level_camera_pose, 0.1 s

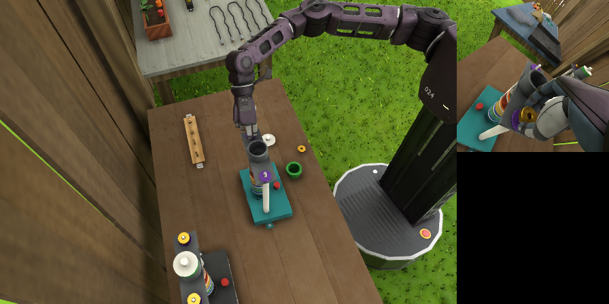R -15 791 593, 0 100 0, 6 0 -100, 23, tips 13 20 105, 20 55 105, 6 56 105, -9 36 47, -18 35 43. Base. Camera 1099, -9 83 55, 99 10 0
R496698398500600500506500400023t500500500i500500500m500500500r500500500l500500500 B500500500

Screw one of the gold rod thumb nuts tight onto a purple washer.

R496699398500600500506500400008t501513497i499493498m500494498
